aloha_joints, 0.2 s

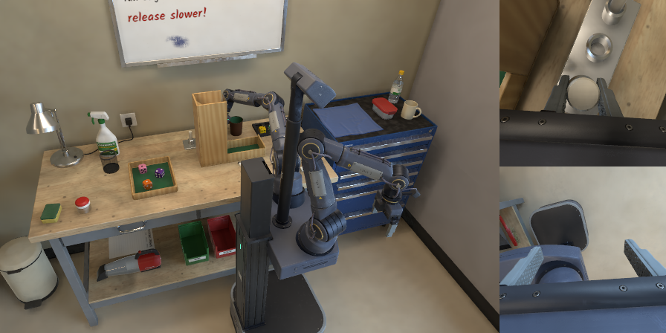R joints 72 -39 44 122 9 77 -25, 249 -269 394, 0 0 -100, -15 -99 0, 110. L joints 79 48 -52 52 16 71 87, -144 748 226, -47 -13 -87, -29 96 1, 35. Torso joints 567. Base. Camera -556 -1009 1435, 26 73 -63, 95 -32 3
[1.386, 0.835, -0.914, 0.902, 0.273, 1.244, 1.513, 0.32, 1.260, -0.674, 0.771, 2.123, 0.162, 1.341, -0.440, 1.00, 0.567, 0.000, 0.000, 0.000]

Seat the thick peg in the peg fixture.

[1.387, 0.843, -0.911, 0.904, 0.276, 1.235, 1.516, 0.00, 1.260, -0.674, 0.771, 2.123, 0.162, 1.341, -0.440, 1.00, 0.567, 0.000, 0.000, 0.000]
